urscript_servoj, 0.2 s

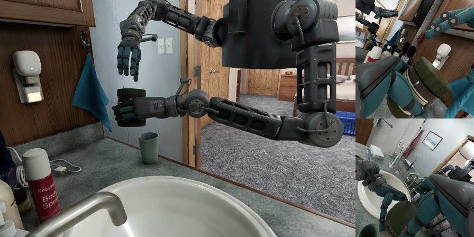R joints 122 33 -127 107 -47 15 153, 522 12 313, 13 24 -96, 33 90 27, 96, tips 15 -12 123, 21 106 124, 4 106 125, -13 107 122. L joints 2 18 -24 115 23 -27 63, 541 28 203, 34 -87 -35, -94 -28 -21, 88, tips 15 4 124, 21 -102 125, 4 -95 126, -13 -97 122. Torso joints 398. Base. Camera 672 688 371, -39 -87 -29, -91 42 -2
servoj([2.1307, 0.5807, -2.2166, 1.8735, -0.8226, 0.2644, 2.6690]) # right
rq_move(0) # right
set_thumb([0.015, -0.012, 0.123]) # right
set_index([0.021, 0.106, 0.124]) # right
set_middle([0.004, 0.106, 0.125]) # right
set_ring([-0.013, 0.107, 0.122]) # right
servoj([0.0280, 0.3206, -0.4128, 2.0082, 0.4011, -0.4754, 1.1026]) # left
rq_move(22) # left
set_thumb([0.015, 0.004, 0.124]) # left
set_index([0.021, -0.102, 0.125]) # left
set_middle([0.004, -0.095, 0.126]) # left
set_ring([-0.013, -0.097, 0.122]) # left
set_torso([0.398])
set_base([0.000, 0.000, 0.0000])

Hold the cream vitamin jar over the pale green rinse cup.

servoj([2.1023, 0.5755, -2.2310, 1.8713, -0.8313, 0.2355, 2.6538]) # right
servoj([0.0286, 0.3209, -0.4126, 2.0086, 0.4013, -0.4764, 1.1029]) # left
rq_move(63) # left
set_thumb([0.018, -0.043, 0.120]) # left
set_index([0.020, -0.085, 0.128]) # left
set_middle([0.005, -0.086, 0.125]) # left
set_ring([-0.013, -0.092, 0.123]) # left
set_base([0.000, 0.000, 0.0001])
